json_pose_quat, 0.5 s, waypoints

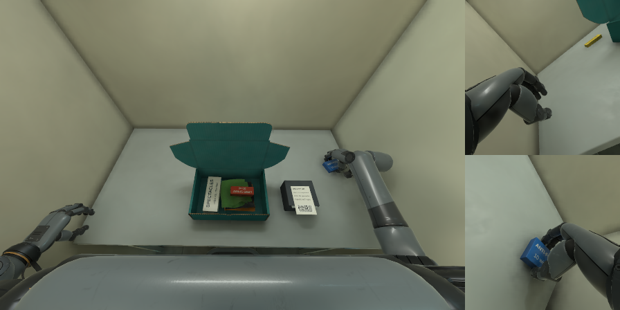R 535 -504 19, 7 -21 -97, 94 33 -1, 49, tips 17 14 124, 27 80 124, 6 80 125, -13 41 58. L 248 498 121, 35 0 -94, -94 0 -35, 29, tips 17 -24 123, 26 -70 124, 6 -70 124, -15 -70 121. Base. Head 0 54. Camera 123 0 678, 58 0 -81, 0 -100 0
{"right": {"position": [0.535, -0.504, 0.019], "rotation": [0.091, 0.574, 0.811, -0.067], "gripper": 0.049, "thumb": [0.017, 0.014, 0.124], "index": [0.027, 0.080, 0.124], "middle": [0.006, 0.080, 0.125], "ring": [-0.013, 0.041, 0.058]}, "left": {"position": [0.248, 0.498, 0.121], "rotation": [0.128, -0.696, 0.695, -0.126], "gripper": 0.029, "thumb": [0.017, -0.024, 0.123], "index": [0.026, -0.070, 0.124], "middle": [0.006, -0.070, 0.124], "ring": [-0.015, -0.070, 0.121]}, "base": [0.000, 0.000, 0.000], "head": [0.001, 0.949]}

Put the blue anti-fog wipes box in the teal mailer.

{"right": {"position": [0.524, -0.488, 0.053], "rotation": [0.090, 0.565, 0.818, -0.063], "gripper": 0.034, "thumb": [0.018, 0.033, 0.121], "index": [0.026, 0.070, 0.123], "middle": [0.006, 0.068, 0.123], "ring": [-0.013, 0.043, 0.056]}, "left": {"gripper": 0.030}}
